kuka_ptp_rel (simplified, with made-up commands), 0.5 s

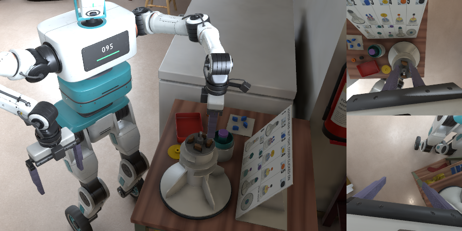R joints -16 121 9 122 112 -67 34, 357 -362 978, 0 0 -100, 0 100 0, 128. L joints 106 7 -96 48 -76 97 80, 588 82 1058, 0 0 -100, 63 -77 0, 35. Torso joints 369. Base. Camera 1111 -635 1881, -53 54 -66, 70 71 2

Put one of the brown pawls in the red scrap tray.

L: PTP_REL {A1 -2.19, A2 1.01, A3 -0.72, A4 2.42, A5 -0.95, A6 -2.64, A7 1.55}
